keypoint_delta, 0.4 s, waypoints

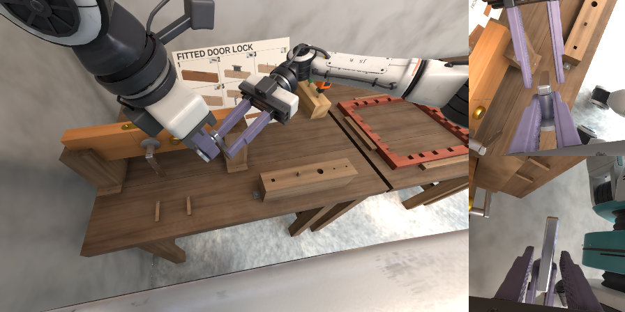R -22 286 247, -68 34 -65, 69 0 -72, 40. L -51 264 218, 25 94 23, 69 0 -72, 17. Base. Head -10 53. Camera 519, 0 80 60, 100 0 0

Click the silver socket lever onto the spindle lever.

R534457501504511504497519512 L495494505487501512508501488 B500500500
